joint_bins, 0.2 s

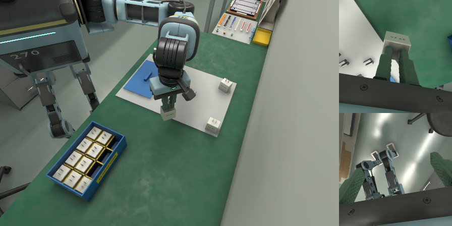R joints 152 75 -76 141 -51 109 -91, 280 -299 257, 0 0 -100, -26 -97 0, 110. L joints 126 55 -79 93 -88 103 35, 547 349 160, 0 1 -100, -6 -100 -1, 13. Torso joints 311. Base. Camera 908 152 682, -51 29 -81, 43 90 5

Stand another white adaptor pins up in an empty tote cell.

127 128 127 128 127 127 127 255 128 104 126 122 128 127 172 1 129 128 128 128
